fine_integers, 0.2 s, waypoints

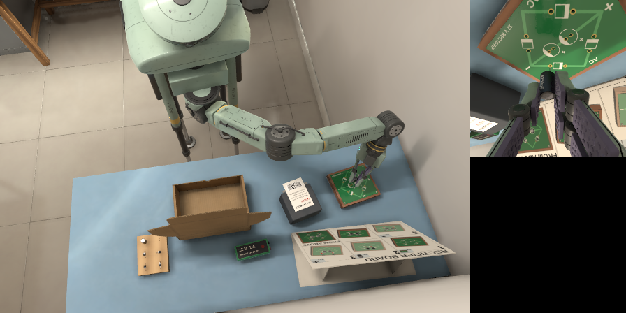R 632 475 102, 39 -35 -85, 67 75 -1, 14. Base. Camera 921 -40 1265, -39 8 -92, 25 97 -2
63167,47516,10173,9306,24462,-2736,1422,0,0,0

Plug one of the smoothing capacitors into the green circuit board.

63384,47585,9893,9203,24440,-2740,716,45,42,-6
